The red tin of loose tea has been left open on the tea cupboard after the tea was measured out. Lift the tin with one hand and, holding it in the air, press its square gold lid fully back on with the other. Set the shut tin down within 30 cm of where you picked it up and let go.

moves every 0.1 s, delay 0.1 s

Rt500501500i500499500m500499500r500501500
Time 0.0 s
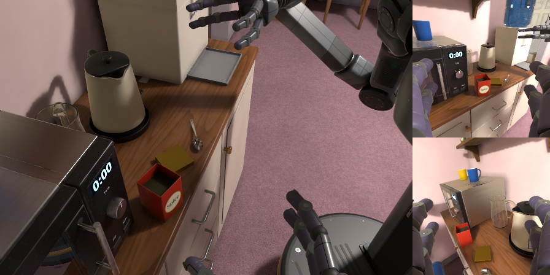C544 R506599446421507440441513579151t522413676i522587676m478587676r478413676e635666471 L515610313443507582582499557151t522588676i522412676m478412676r478588676e626670300

R498502498501500498500t500509500i500491500m500491500r500509500
R495505495503500496500t500512500i500488500m500488500r500512500
R491510491506499493500t500510500i500489500m500489500r500511500
R487514486509499490500t500507499i500490499m500490499r500510499 L500500500
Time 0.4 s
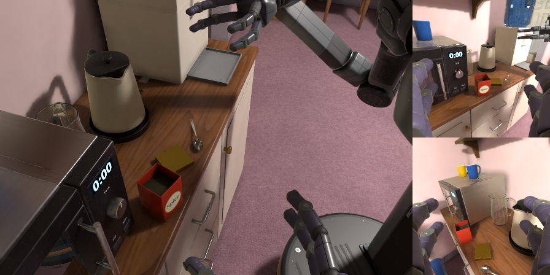C544 R504601445421512440441513580134t522423676i522576676m478576676r478424676e634665474 L515610313443507582582499557151t522588676i522412676m478412676r478588676e626670300

R485516484511499488500t500505500i500489500m500489500r500511500
R484518482512499487500t500505500i500489500m500489500r500511500
R484519482512499487500t500507500i500495500m500495500r500505500
R484520482512499486500t500508500i500496500m500496500r500504500
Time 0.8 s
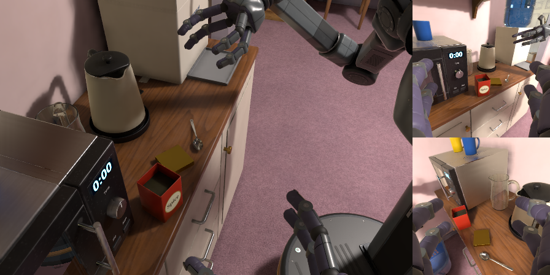C544 R497610437427536442442511580114t522431676i522563676m478563676r478437676e625657491 L515610313443507582582499557151t522588676i522412676m478412676r478588676e626670300

R484520482512498486500t500504500i500499500m500499500r500501500
R484520482512498487500t500503501i500487500m500487500r500513500
R484521482512499487500t500501500i500498500m500498500r500502500
R485522482512499487500t500505500i500494500m500494500r500506500
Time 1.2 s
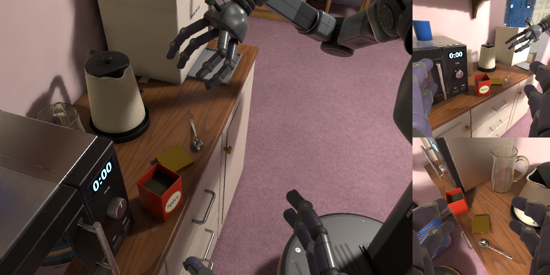C544 R490621429440563451442508581099t522437677i522556676m478556676r478444676e603638511 L515610313443507582582499557151t522588676i522412676m478412676r478588676e626670300

R487520484511499488500t500503500i500504500m500505500r500496500
R489517487509499490500t500501500e465460512
R491515488508498492500i500504500m500504500r500496500e470460509
R493514489507498493500e475457509
